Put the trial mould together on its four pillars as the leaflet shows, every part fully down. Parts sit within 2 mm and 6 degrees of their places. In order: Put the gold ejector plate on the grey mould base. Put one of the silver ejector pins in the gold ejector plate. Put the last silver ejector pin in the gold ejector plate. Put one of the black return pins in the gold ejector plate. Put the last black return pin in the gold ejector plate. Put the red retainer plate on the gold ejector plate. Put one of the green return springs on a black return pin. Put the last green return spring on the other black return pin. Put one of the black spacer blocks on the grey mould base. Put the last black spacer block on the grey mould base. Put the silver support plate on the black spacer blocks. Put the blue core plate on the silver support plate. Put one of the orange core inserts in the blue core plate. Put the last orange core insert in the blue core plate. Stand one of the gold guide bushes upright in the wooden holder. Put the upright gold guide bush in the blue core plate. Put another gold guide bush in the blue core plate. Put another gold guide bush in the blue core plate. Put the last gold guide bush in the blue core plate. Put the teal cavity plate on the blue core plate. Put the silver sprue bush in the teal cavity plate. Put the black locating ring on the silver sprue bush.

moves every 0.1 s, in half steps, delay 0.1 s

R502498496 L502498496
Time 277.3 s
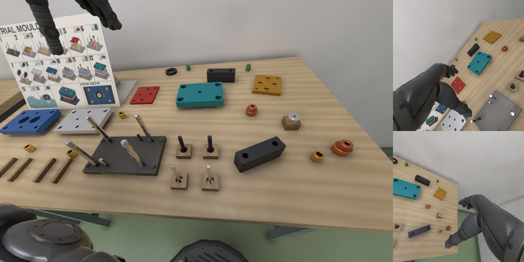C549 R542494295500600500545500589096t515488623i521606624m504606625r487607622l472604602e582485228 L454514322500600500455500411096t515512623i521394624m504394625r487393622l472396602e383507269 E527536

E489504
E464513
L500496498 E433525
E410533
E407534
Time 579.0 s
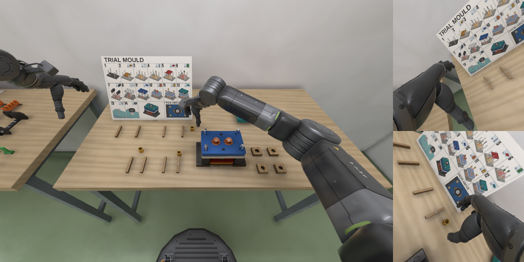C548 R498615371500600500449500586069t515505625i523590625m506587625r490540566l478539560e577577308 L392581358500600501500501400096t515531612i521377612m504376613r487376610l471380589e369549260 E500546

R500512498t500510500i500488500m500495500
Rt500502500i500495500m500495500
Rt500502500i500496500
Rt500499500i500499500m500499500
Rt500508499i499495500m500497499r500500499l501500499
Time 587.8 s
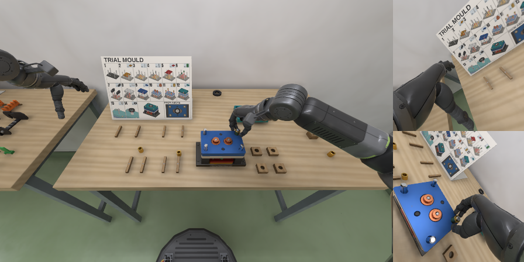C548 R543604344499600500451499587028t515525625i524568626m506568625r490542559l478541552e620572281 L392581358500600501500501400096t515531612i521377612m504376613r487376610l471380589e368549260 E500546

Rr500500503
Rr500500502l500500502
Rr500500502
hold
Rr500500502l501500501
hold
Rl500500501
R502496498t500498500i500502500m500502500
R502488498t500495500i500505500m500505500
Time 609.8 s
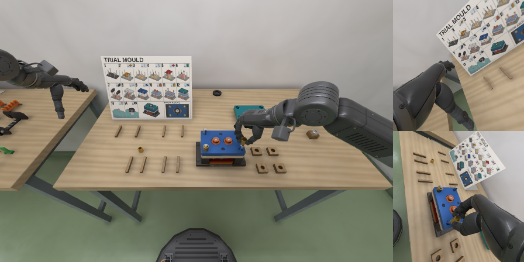C548 R542595326499600501429499571011t515533624i525557626m506560625r490543556l478542551e626568273 L392581358500600501500501400096t515531612i521377612m504376613r487376610l471380589e368549260 E500546

Rt501513496
hold
hold
hold
hold
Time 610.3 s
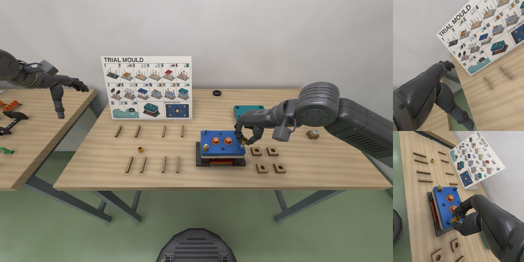C548 R542595326499600501429499571011t515533624i525557626m506560625r490543556l478542551e627568273 L392581358500600501500501400096t515531612i521377612m504376613r487376610l471380589e368549260 E500546

hold
R502500498498500502500
hold
R504504498498500504500
R502510496498500504500
R502514496
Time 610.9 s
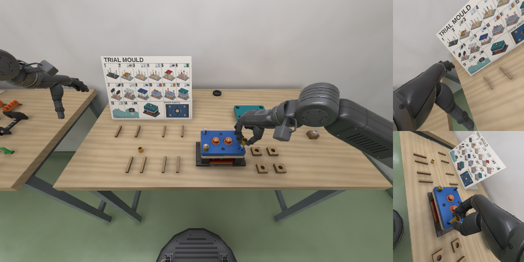C548 R542596325497600499429499571011t514533624i525557626m506560625r490543556l478542551e627568272 L392581358500600501500501400096t515531612i521377612m504376613r487376610l471380589e368549260 E500546

R502518498
R502524498
R502532498
R502530498
R502520500
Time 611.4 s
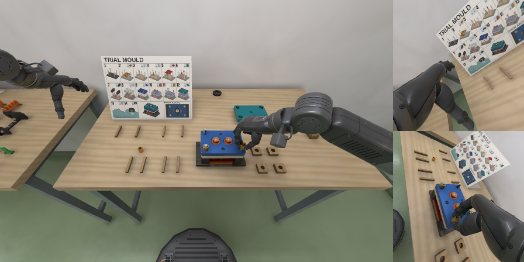C548 R542602325497600499429499571011t514533624i525557626m506560625r490543556l478542551e628570270 L392581358500600501500501400096t515531612i521377612m504376613r487376610l471380589e368549260 E500546

R502510500
hold
hold
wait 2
Rt501507498i498495498m500497499
Rt500501500i500499500m500499500
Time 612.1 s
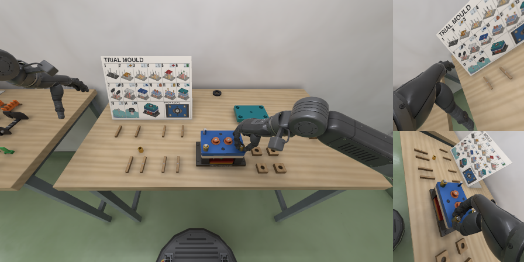C548 R542604325497600499429498571011t514533624i525557626m506560625r490543556l478542551e628571270 L392581358500600501500501400096t515531612i521377612m504376613r487376610l471380589e368549260 E500546

Rt500499500i500501500m500501500
Rt500499500i500502500m500502500
Rt500498500i500502500m500503500
Rt500498500i500503500m500503500
Rt501493500i500512499m500508500r500500503l500499501
Ri499510499r500499504l501498505
Rt501496500m500504500r500498507l500499504
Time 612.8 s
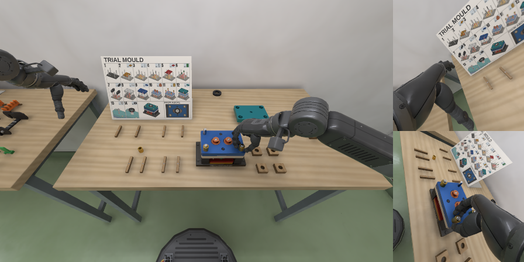C548 R542604325497600499429499571025t515527625i525566626m506567625r490542557l478541552e628571269 L392581358500600501500501400096t515531612i521377612m504376613r487376610l471380589e368549260 E500546

Ri499501500l500499503
Rr500501503l500500502
Rr500500502
Rr500500502l501500502
Rr500499502
Rl500500502
hold
Rr500500501
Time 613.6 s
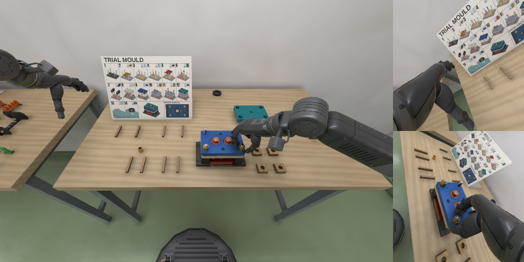C548 R542604325497600499429499571030t515524625i524569626m506570625r490540565l478540559e628571269 L392581358500600501500501400096t515531612i521377612m504376613r487376610l471380589e368549260 E500546

hold
Rl501499501 Lt500498501i501502502m500500501r500501501
Lt500493505i501508506m501505504r500524507l500508507
Lt501487508i502513510m502511508r501564497l503540517
Lt501485509i502514509m502514509r502576471l507572500
Lt503488506i501511506m501513508r502555454l507569467
Lr501521461l504539458
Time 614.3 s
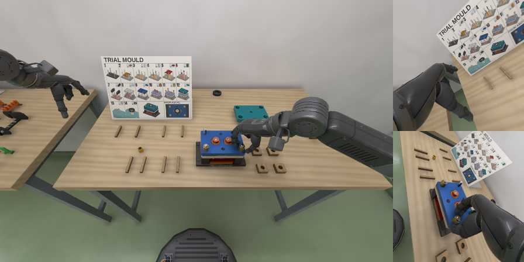C548 R542604325497600499429499571030t515524625i524569626m506570625r490540566l479539560e628571269 L392581358500600501500501400096t516517621i523390623m506388622r488450596l476439600e368549260 E500546

Lt499497501r501504481
Lm500501500l500500490
R502498498 L502498498t498492502i500503501m500503500r501500498l501499495
R502490498 L508502496t499487501i500508501m500508499
R504478500 L518510491t499485501i500511501m500512500r500500499
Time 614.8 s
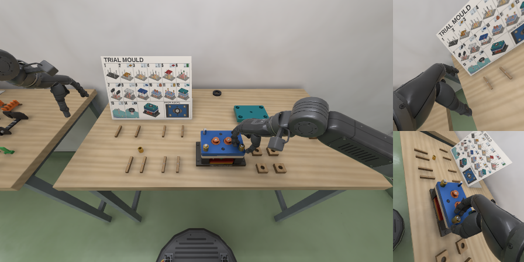C548 R543604325497600499429499571030t515524625i524569626m506570625r490540566l479539560e628571269 L392581358500600501500501400096t515508624i523396625m506395625r490460567l479461561e368549260 E500546

R512456503500504500500 L539524484t500489500i500512500m500512500
R524442509500508500500 L559538475t500489500i501511500m500513501
R555444520500518500500 L577548468t500487500i501511500m500512500
R583460530500526500500 L586556464t500487500i500512500m500512500
R602472535500532498500 L592560462t500496500i500512500m500512500
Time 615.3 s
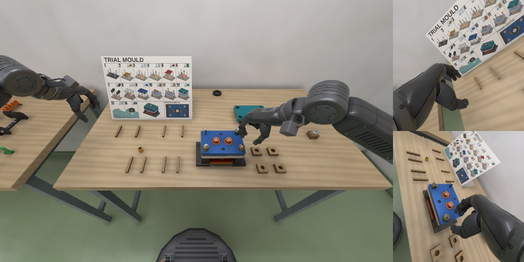C548 R550593328497600499435499576030t515524625i524569626m506570625r490540566l479539560e629567269 L405590353500600501500501400057t515487625i524415626m506416625r490460566l479461560e368551259 E500546

R604478537500532498500 L592560462t500498500i500505500m500505500
R606480539500534498500 L592562462t500498500i500505500m500505500
R604480541500534498500e513478469 L590562464e516510535
R604480539500534498500 L590562464498502500500
R604480539500532498500 L586558464t501490498i499506499m500505498r500500498l500500498
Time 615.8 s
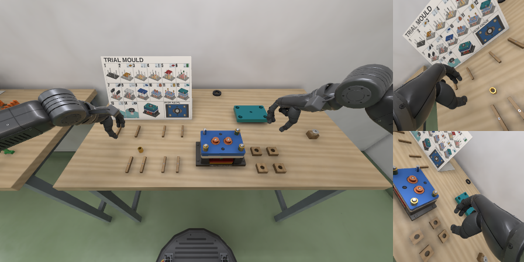C548 R575588339498600499459500591030t515524625i524569626m506570625r490540566l479539560e633562260 L427605345500600501500501400042t515482625i524426626m506426625r490460566l479461560e369555264 E500546

R604482539500532498500 L573560469t500499500i500500499m501500500r500500499l500501500
R604480539500534496500 L553554478i500499500r500500501
R602478537502534496500 L529542487r500500501l500500501
R598478538502532498500 L512526493m500499500
R588482532500528498500 L500512498
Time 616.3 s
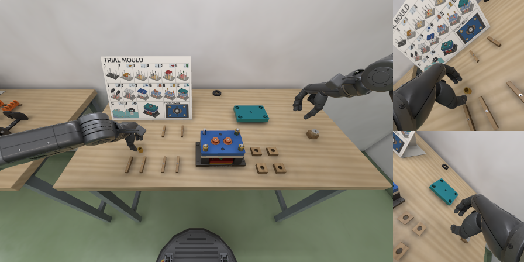C548 R600584350499600500486500599030t515524625i524569626m506570625r490540566l479539560e634560258 L441618340500600500499500400039t515480625i524426625m507426625r490460566l479461560e374560273 E500546

R569486527500524498500
R547490518500516498500
R527492511500508498500
R510494504500504498500
R502496500
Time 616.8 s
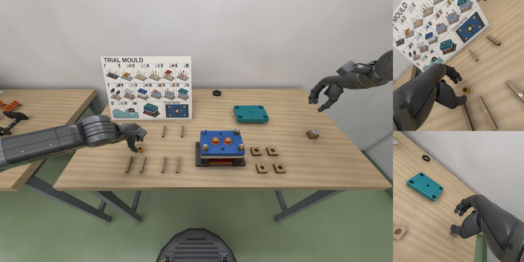C548 R613581355500600499501501600030t515524625i524569626m506570625r490540566l479539560e633560260 L441619340500600500499500400040t515481625i524426625m507426625r490460566l479461560e374560273 E500546

hold
hold
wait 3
R496498498 L496500500
hold
hold
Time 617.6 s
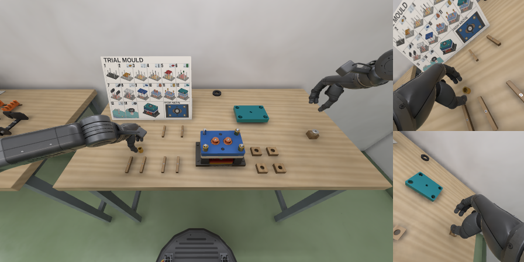C548 R613581355500600500502500600030t515524625i524569626m506570625r490540566l479539560e633560261 L441619340500600500499500400040t515481625i524426625m507426625r490460566l479461560e374560273 E500546

hold
L500506498
L500514498
L500526498
L500532500
L500530498
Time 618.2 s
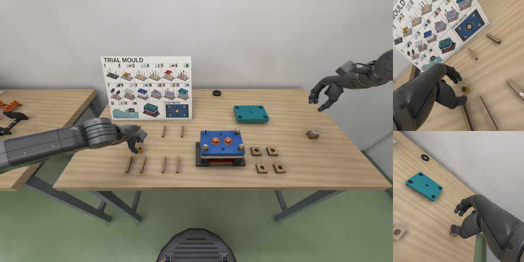C548 R613581355500600500502500600030t515524625i524569626m506570625r490540566l479539560e633560261 L441622340500600500499500400040t515481625i524426625m507426625r490460566l479461560e374562273 E500546

L500520498
hold
hold
L500498500
L500498500500498498500
hold
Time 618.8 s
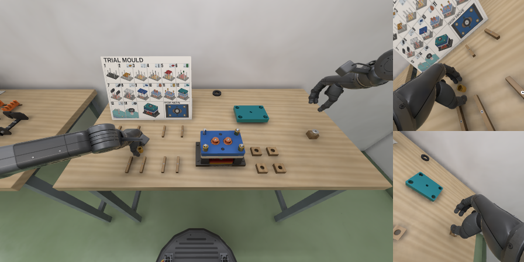C548 R613581355500600500502500600030t515524625i524569626m506570625r490540566l479539560e633560261 L441627340500600500499500400040t515481625i524426625m507426625r490460566l479461560e375564273 E500546

hold
hold
Lt500494500i500505500m500505500
hold
Lt500494500i500505500m500505500
Lt500495500i500505500m500505500
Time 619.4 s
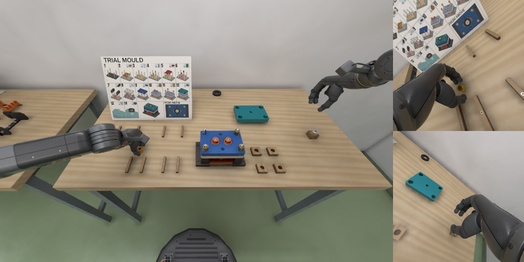C548 R613581355500600500502500600030t515524625i524569626m506570625r490540566l479539560e633560261 L441627340501600500500500400032t515476625i524430625m507429625r490460566l479461560e375564273 E500546

Lt500495500i500505500m500505500
Lt500495500i500505500m500505500
Lt500495500i500505500m500505500
Lt500495500i500505500m500505500
Lt500495500i500505500m500505500
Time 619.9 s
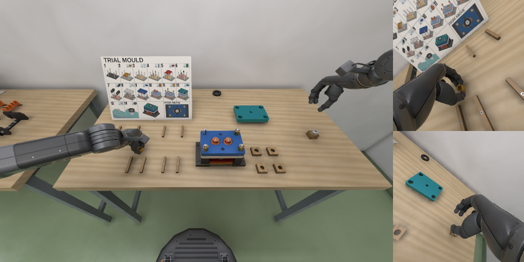C548 R613581355500600500502500600030t515524625i524569626m506570625r490540566l479539560e633560261 L441627340500600500500500400018t515469625i524437625m507437625r490460566l479461560e375564273 E500546

Lt500498500i500501500m500501500
Lt500494498i499502499m500502499r500500499l500500499
Lt501489496i499504498m499504498r500500497l501500497
Lt501487496i499506498m499505498
Lm499505497r500500497l501499497
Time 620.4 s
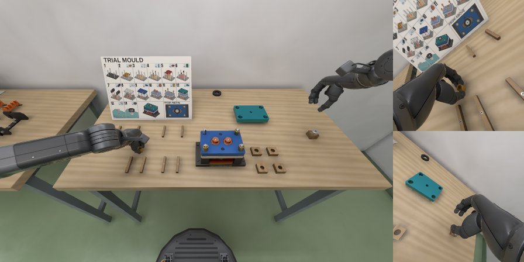C548 R613581355500600500502500600030t515524625i524569626m506570625r490540566l479539560e633560261 L441627340500600500500500400014t515467625i523439625m506439626r490460565l479461559e375564273 E500546

Li499507498m500506497r500500497l501500497
Ll500500498
Lr500500497l500500498
hold
Lr500499497l500499498
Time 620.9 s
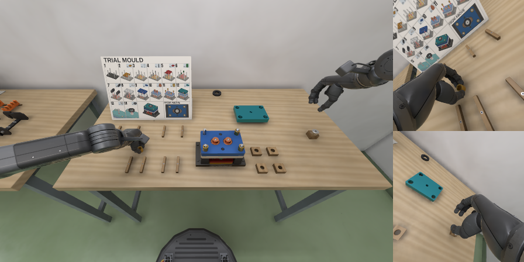C548 R613581355500600500502500600030t515524625i524569626m506570625r490540566l479539560e633560261 L441627340500600500500500400012t515466624i524439625m506439625r490460560l479460554e375564273 E500546

hold
L500488498
L504476498r500499498l500499498
L520452499e507480516
L542438500e522476535
L572436501m500505498r499498499
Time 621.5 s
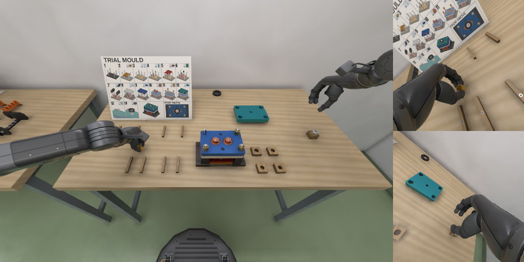C548 R613581355500600500502500600030t515524625i524569626m506570625r490540566l479539560e633560261 L443623340501600500500500400012t515467624i524439625m506439625r490459556l478459551e375562274 E500546

L596444502
L610450501
L612452503e584486584
L614452503500502502500e594478582
R498496498 L614452503e602478575
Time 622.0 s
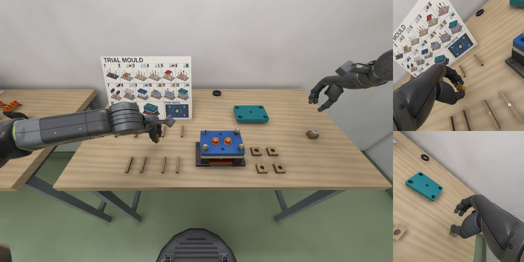C548 R613581355500600500502500600030t515524625i524569626m506570625r490540566l479539560e633560261 L465609341501600500500500400012t515466624i524439625m506439625r490457556l478458551e389559292 E500546

L612452501502500500500e607478565
L612452499e607478555
L610450501e610474547
L608454501e612476539
Re502496498 L596468502e601482527
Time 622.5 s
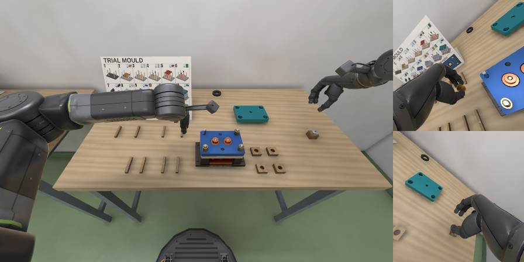C548 R613581355500600500502500600030t515524625i524569626m506570625r490540566l479539560e633560261 L493598343500600500500500400012t515467624i524439625m506439625r490457556l478458551e414553308 E500546

L578486500e579490516
L546502500
L518512497
L500510498
hold
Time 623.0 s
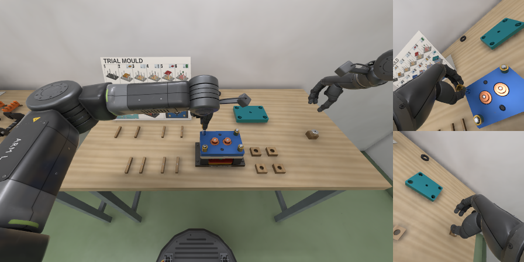C548 R612582355500600500502500600030t515524625i524569626m506570625r490540566l479539560e632559260 L510596344500600500500500400012t515467624i524439625m506439625r490457556l478458551e429551313 E500546

hold
hold
hold
hold
hold
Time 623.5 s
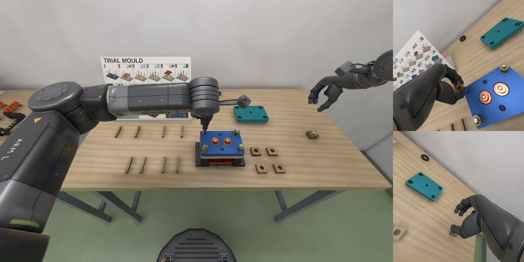C548 R613582355500600500502500600030t515524625i524569626m506570625r490540566l479539560e633559260 L510596344500600500500500400012t515467624i524439625m506439625r490457556l478458551e430552313 E500546

hold
hold
L496498498
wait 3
L498498496
L498500494500500498500
L496504494500500496500
L496508496
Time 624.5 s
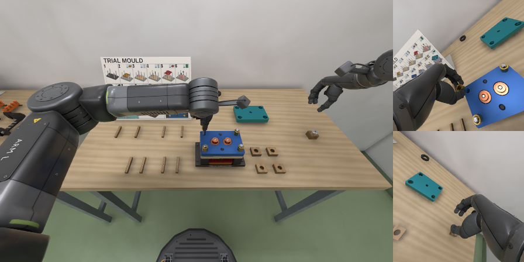C548 R613582355500600500502500600030t515524625i524569626m506570625r490540566l479539560e633559260 L509597344501600500500500400012t515467624i524439625m506439625r490457556l478458551e429552313 E500546

L498512498
L498518498
L498524498
L498528498
L498524498
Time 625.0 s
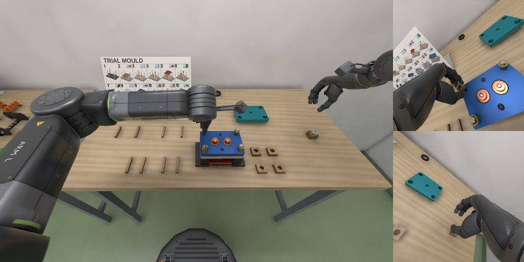C548 R613582355500600500502500600030t515524625i524569626m506570625r490540566l479539560e633559260 L509601344502600500499500400012t515466624i524439625m506439625r490457556l478458551e428555313 E500546

L496516498
L496506498
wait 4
Lt501494498i499504499m500502499
Lt499500500i500501500m500501500
Lt500501500i500499500m500499500
Lt500501500i500498500m500498500
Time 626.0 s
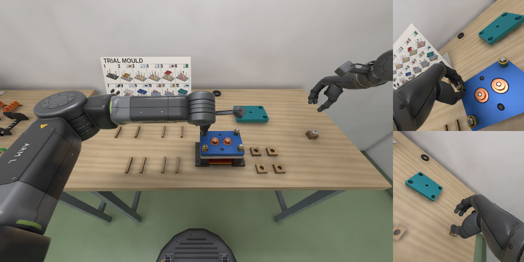C548 R613582355500600500502500600030t515524625i524569626m506570625r490540566l479539560e633559260 L509604344502600500500500400015t515468625i524438626m506438625r490457556l478458551e428557313 E500546

Lt500502500i500498500m500497500
Lt500503500i500497500m500497500
L500498498t500507500i500494500m500494500r500502504l500501503
Lr500501504
Lr500502507l501502506
hold
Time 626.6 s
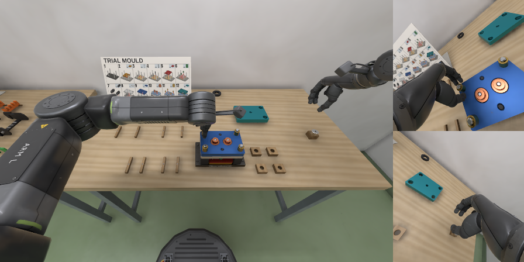C548 R613582355500600500502500600030t515524625i524569626m506570625r490540566l479539560e633559260 L509605344502600500500500400027t515474625i524432626m506432625r490458559l478459553e429557313 E500546

Lr500500503l500500503
Lr500500502l500500502
Lr500500502
hold
Lr500500502l501500501
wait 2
L498492498
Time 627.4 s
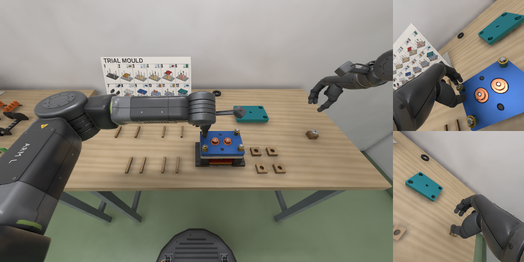C548 R613582355500600500502500600030t515524625i524569626m506570625r490540566l479539560e633559260 L509605344502600500500500400030t515476625i524431626m506431625r490459566l479461559e429557313 E500546

L498482498
L498466498
L498452496
L498444496
L498446498e500464500
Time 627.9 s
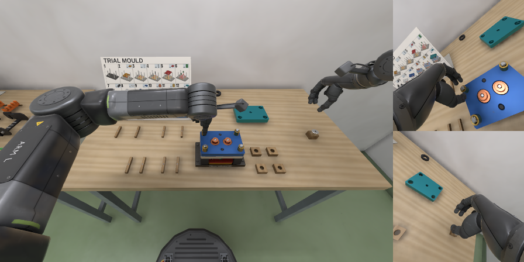C548 R613582355500600500502500600030t515524625i524569626m506570625r490540566l479539560e633559260 L509598344502600501500501400030t515476625i524431626m506431625r490459566l479461559e429554313 E500546

L498460500e500470500
L498474498e500482500
Le504498502
L498494498
hold
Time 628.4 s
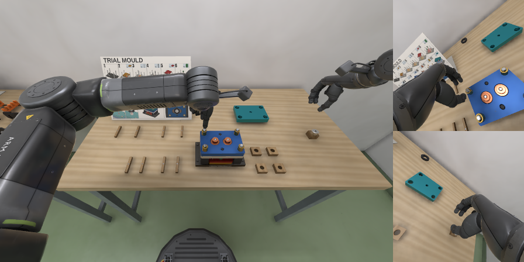C548 R613581355500600500502500600030t515524625i524569626m506570625r490540566l479539560e633558260 L509590344502600500500500400030t515476625i524431626m506431625r490459566l479461559e429548313 E500546

hold
hold
B500497500
B500489500
B500478500
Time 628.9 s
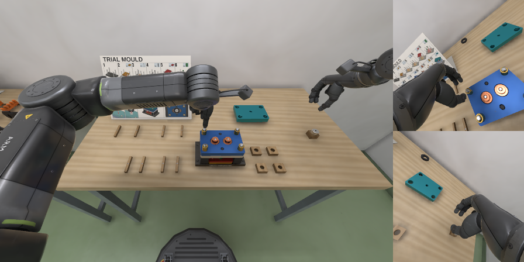C548 R613581355500600500502500600030t515524625i524569626m506570625r490540566l479539560e633559260 L510590344502600500500500400030t515476625i524431626m506431625r490459566l479461559e429548313 E500546

B501466500
B501457500
B501450501
B501446501
B501447500
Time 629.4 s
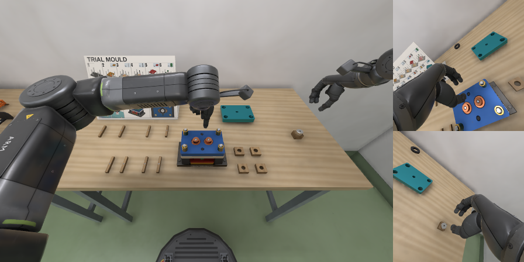C548 R613581355500600499502501600030t515524625i524569626m506570625r490540566l479539560e630559260 L510590344502600500499500400030t515476625i524431626m506431625r490459566l479461559e427548313 E500546

B501450500
B501455500
B501463500
B501474500
B500486500
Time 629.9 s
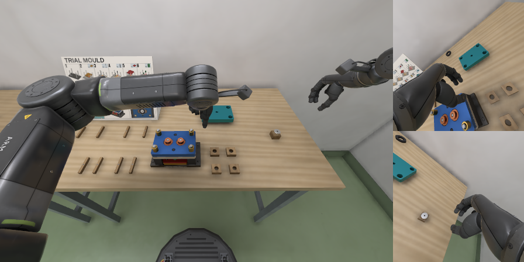C548 R612581355500600500502500600030t515524625i524569626m506570625r490540566l479539560e630559260 L509590344501600500500500400030t515476625i524431626m506431625r490459566l479461559e426548313 E500546

hold
hold
hold
hold
hold
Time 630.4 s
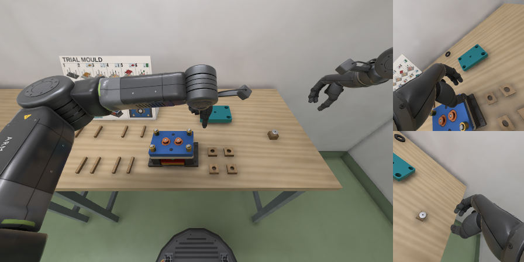C548 R612580355500600500502500600030t515524625i524569626m506570625r490540566l479539560e634559261 L509590344502600500500500400030t515476625i524431626m506431625r490459566l479461559e429548313 E500546

hold
hold
hold
R488500503500500500500t500498500i500502500m500502500 L496502506500500498500t500502500i500498500m500498500
R480506509500500502500t500493500i500507500m500507500 L499508518500500496500t500508500i500492500m500492500
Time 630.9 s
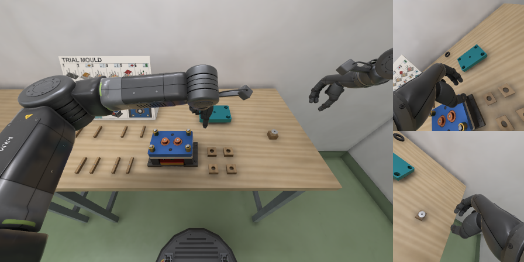C548 R612581355500600500502500600031t515524625i524569626m506570625r490540566l479539560e633559260 L509590344502600500500500400030t515476625i524431626m506431625r490459566l479461559e429548313 E500546

R461516520500500506500t500487500i500513500m500513500 L502520544500500492500t500513500i500487500m500487500
R439524531500500508500t500484500i500516500m500516500 L503530566499500488500t500516500i500484500m500484500
R418532542500500510500t500482500i500517500m500517500 L502540586499500484500t500518500i500483500m500483500
R406536548500500510500t500482500i499516500m500517500 L503546600499500480500t500518500i500483500m500482500e502538500
R404538548503500512500t500483499i499513500m500517500 L503548606501500480500t500517499i499487500m500482500e508538500
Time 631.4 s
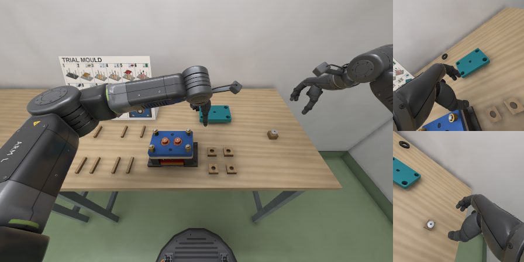C548 R599587362494600499502501600072t515504625i524590626m506590626r490540566l479539560e629562267 L510597358510599499499500400072t515496625i524409626m507410625r490459566l479461559e428554313 E500546

R402540549503500512500t500487498i499509499m500513500 L503548606501500480500t500513498i499491499m500487500e516538499
R402540549503500512500i500508498 L505548604501500480500i500493498e528540501
R402540551501498512500 L505548602501500480500e536538500
R402538551501498512500 L504548586501500482500
R402538551503500512500 L503546566501500486500i500497499
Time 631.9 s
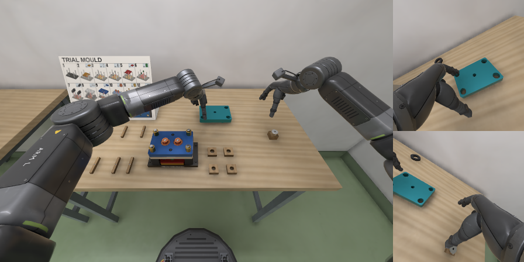C548 R575597374484599499501501600096t515488623i523605625m506606626r490540566l479539560e620568281 L512609384526597499499499400096t515512623i524397625m507394625r490459566l479461559e433563313 E500546

R402538549503500512500 L502536536502500490500
R404540548503500512500 L501524514
R404540548503500512500e436522551 L500510500
R406540546503500512500e434518549
R420540540502500510500
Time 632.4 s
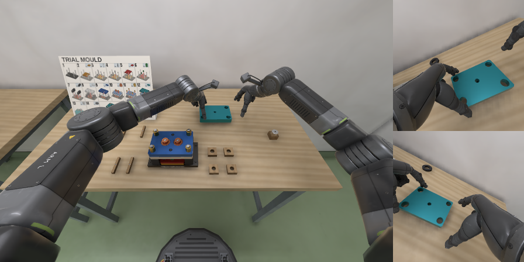C548 R551608385474596500501500600096t515487623i524606624m506606626r490540566l479539560e605575293 L512616391531595499499500400096t515513623i524394624m507394625r490459566l479461559e438569312 E500546

R437540531502500508500
R465534516
R486522505
R498510498
hold
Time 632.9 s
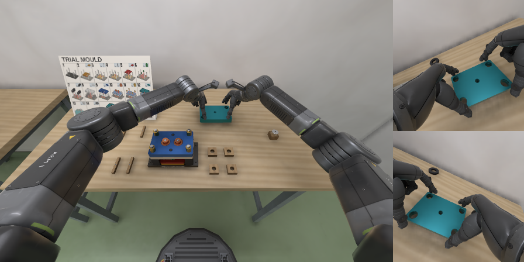C548 R540616391469595500501500600096t515487623i524606624m506606626r490540566l479539560e595579298 L512616391531595499499500400096t515513623i524394624m507394625r490459566l479461559e438569312 E500546

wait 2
Li500498500m500499500
Lt500506497i499492496m499495497r500500503l500501501
Lt500514492i498484490m499489493r499491529l500500517
Lt502519488i498480486m498481487r495456548l497481540
Lt503517486i498487489m498481486r498424537l492439539
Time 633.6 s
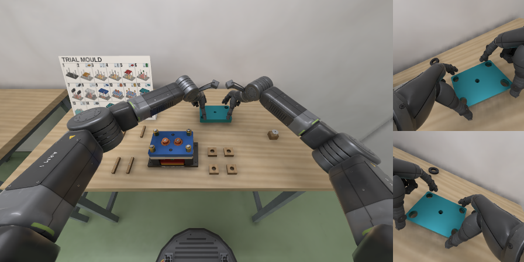C548 R540616391469595500501500600096t515487623i524606624m506606626r490540566l479539560e595580298 L512616391531595499499500400096t515519620i523387620m506389622r489460575l479462564e438569312 E500546

Li499490491r499426510l488418508
Lt500505495i500495496r501456493l494438486
Lt497502498l499471480
Lr500490495l501491491
Ri500501500 Ll500496495
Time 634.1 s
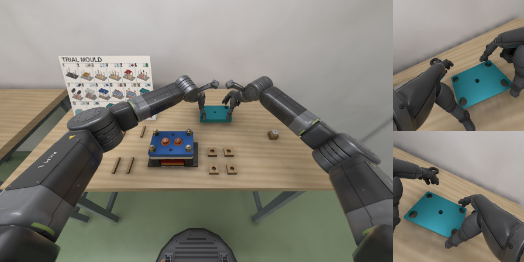C548 R540616391469595500501500600096t515487623i524606624m506606626r490540566l479539560e595580298 L512616391531595499499500400096t517536606i521370607m504370609r488376609l469379588e438569312 E500546

Rt500494497i500508496m500505497r500499505l500500501
Rt500485492i499516491m499511493r498509528l500500515
Rt500480487i498521485m498520487r494542547l496520540
Rt499483487i498517487m498519486r496578535l492562538
Rt500491491i499510490r498579509l488582508
